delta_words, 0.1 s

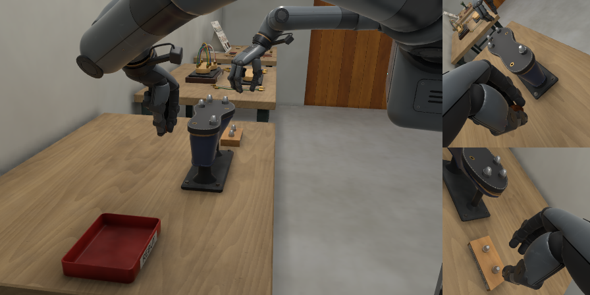R 84 245 1245, -1 100 -1, -90 -1 -44, 29, tips 17 24 124, 26 69 125, 6 69 125, -13 40 67. L -107 228 746, 0 100 0, -29 0 -96, 9, tips 17 -34 123, 24 -58 125, 6 -61 124, -14 -42 56. Base. Camera 416, 1 34 94, 100 -2 0

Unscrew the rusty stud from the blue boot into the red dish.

R left 14 down 21 near 14 tipaway 1 ccw 21 close 1t500500500i500500500m500500500r500499501 L left 23 down 30 near 49 tipaway 0 close 9t501483494i499508497m500509496r500500500 B500500500
